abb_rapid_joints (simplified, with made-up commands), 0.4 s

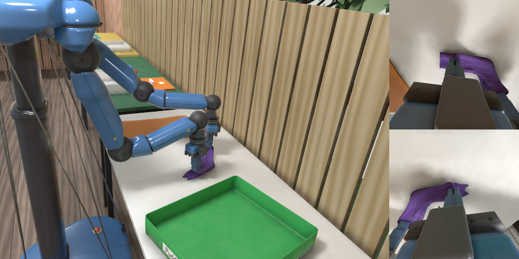R joints -3 12 101 0 -112 65, 502 -194 832, 1 0 -100, -88 -47 -1, 3. L joints -24 44 49 0 -93 16, 628 -22 834, 0 0 -100, -13 -99 0, 4. Torso joints 653. Base. Camera 86 -1263 1557, 32 85 -43, 95 -32 7
T_ROB_R: MoveAbsJ [-3.0,11.8,100.7,-0.1,-111.5,65.1], v10, fine, tool0;
T_ROB_R: g_MoveTo 2.7;
T_ROB_L: MoveAbsJ [-23.5,43.6,49.2,-0.1,-92.8,15.9], v10, fine, tool0;
T_ROB_L: g_MoveTo 3.7;
Set_torso [652.5];
Set_base [0.0,0.0,0.0];

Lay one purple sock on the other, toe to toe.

T_ROB_R: MoveAbsJ [-4.8,9.0,99.4,0.2,-108.7,67.3], v100, fine, tool0;
T_ROB_R: g_MoveTo 0.2;
T_ROB_L: MoveAbsJ [-23.1,38.8,52.9,-0.1,-91.6,15.5], v100, fine, tool0;
T_ROB_L: g_MoveTo 0.0;
Set_base [-0.2,0.1,0.0];
